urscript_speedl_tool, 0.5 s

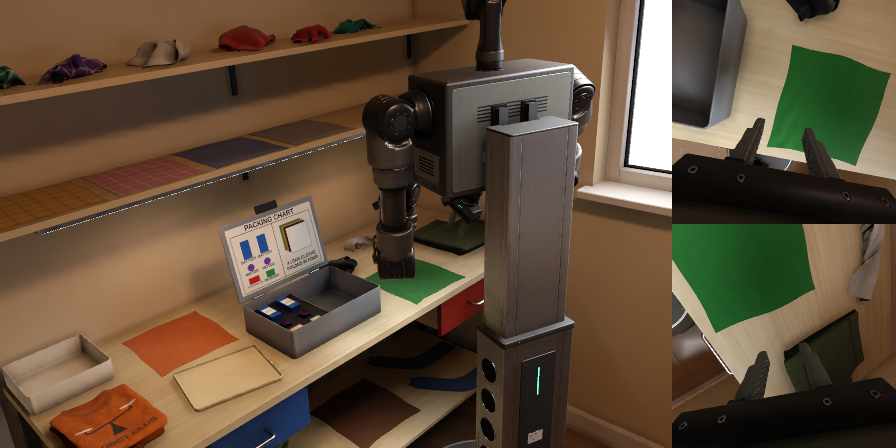R 346 822 1992, -24 91 35, -52 -42 74, 40. L 131 814 1822, -14 98 15, 72 0 69, 50. Base. Camera 1746, -3 36 93, 100 7 0

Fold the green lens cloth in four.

speedl(in_tool([-0.002, -0.002, 0.000, 0.00, 0.00, 0.00]), a=5) # right
rq_move(161) # right
speedl(in_tool([0.000, 0.002, 0.000, 0.00, 0.00, 0.00]), a=5) # left
rq_move(139) # left
set_base([0.000, 0.000, 0.240])
